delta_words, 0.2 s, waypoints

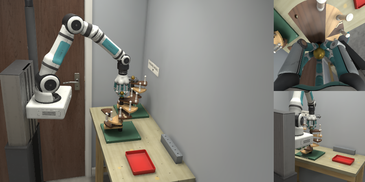R -53 735 1702, 0 100 0, -94 0 -34, 16, tips 0 -17 143, 16 -5 143, 9 12 143, -10 13 143, -16 -5 143. Base. Camera 1017, 3 38 92, 100 -7 0

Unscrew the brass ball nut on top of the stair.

R up 2 cw 1 close 15t500507496i489504493m494491493r507491493l511504493 B500500500
